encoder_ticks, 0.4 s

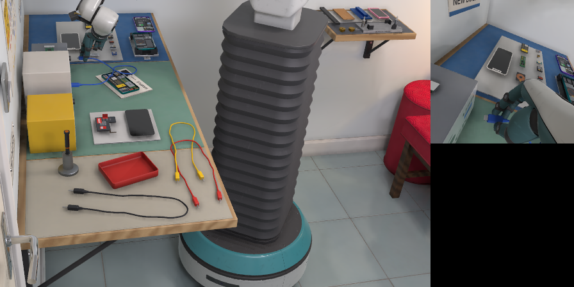R joints -32 86 88 -125 84 -16, 210 -624 56, 16 -27 -95, -86 -51 0, 6, tips 12 35 124, 25 53 126, 5 57 125, -11 43 56, -22 42 51. Torso joints 436. Base. Camera 1886 427 1020, -79 -25 -56, -35 93 8
1679,3030,3045,624,3005,1870,6,12,35,124,25,53,126,5,57,125,-11,43,56,-22,42,51,436,0,0,2048

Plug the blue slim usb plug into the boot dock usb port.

1787,2957,2976,607,3078,1787,0,18,60,114,21,40,120,5,47,120,-11,43,56,-22,42,52,436,0,0,2048
